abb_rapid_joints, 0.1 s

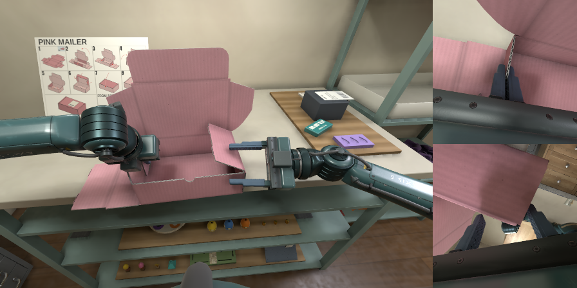R joints 42 62 -56 119 -33 32 -112, 403 -74 944, 16 98 -8, -85 9 -52, 70. L joints 97 45 -97 123 -121 81 -95, 479 152 902, 56 3 -83, 5 -100 0, 3. Torso joints 297. Base. Camera 113 -8 1237, 78 -7 -62, -8 -100 0
T_ROB_R: MoveAbsJ [42.1,62.2,-55.9,118.8,-33.1,31.7,-111.8], vmax, fine, tool0;
T_ROB_R: g_MoveTo 70.0;
T_ROB_L: MoveAbsJ [96.7,45.0,-97.0,123.0,-120.9,81.2,-95.4], vmax, fine, tool0;
T_ROB_L: g_MoveTo 2.5;
Set_torso [297.2];
Set_base [0.0,0.0,0.0];

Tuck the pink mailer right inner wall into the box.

T_ROB_R: MoveAbsJ [47.2,61.5,-60.5,117.5,-35.5,33.0,-102.9], vmax, fine, tool0;
T_ROB_R: g_MoveTo 68.1;
T_ROB_L: MoveAbsJ [97.0,44.6,-96.2,120.0,-115.4,80.9,-99.2], vmax, fine, tool0;
T_ROB_L: g_MoveTo 0.0;
Set_base [0.0,-0.1,0.0];
